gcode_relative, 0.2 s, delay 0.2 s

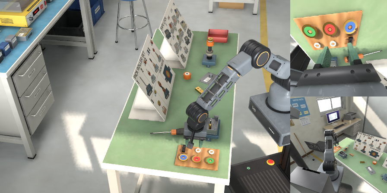R 571 119 906, 2 -9 -100, 92 -39 5, 48. Base. Camera 1055 1266 2142, -19 -77 -61, -96 28 -5

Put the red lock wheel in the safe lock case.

G91 G1 X0.4 Y1.2 Z-8.9 A0.3 B0.1 C-0.2 S47.6
